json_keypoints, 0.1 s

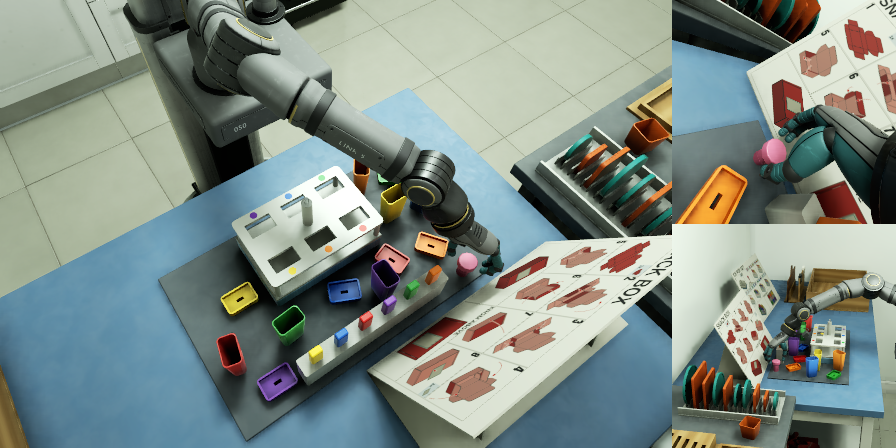R 661 140 56, 0 0 -100, 86 51 0, 46, tips 13 10 105, 18 69 105, 3 69 105. Base. Camera 817 -258 785, -40 29 -87, 56 83 2
{"arm": {"points": [660.3, 139.6, 176.1, 632.3, 123.6, 56.0, 688.9, 156.8, 56.3], "thumb": [13.0, 10.4, 104.8], "index": [17.8, 68.6, 105.4], "middle": [3.5, 68.7, 105.0]}, "base": [0.0, 0.0, 0.000]}

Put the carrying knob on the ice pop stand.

{"arm": {"points": [660.7, 139.9, 171.2, 632.4, 123.8, 51.1, 689.3, 157.2, 51.3], "thumb": [13.1, 10.0, 104.8], "index": [17.7, 68.8, 105.4], "middle": [3.5, 68.8, 105.4]}, "base": [-0.1, 0.0, 0.000]}
